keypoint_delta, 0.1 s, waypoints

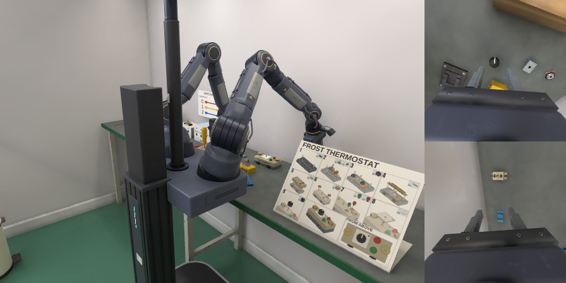R 489 470 1232, 28 94 20, -71 34 -62, 58. L 69 542 1408, 1 100 1, 47 -1 88, 49. Base. Camera 612, 0 31 95, 100 0 0

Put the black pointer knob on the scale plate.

R500501498502499500502499501 L500499500 B500500500
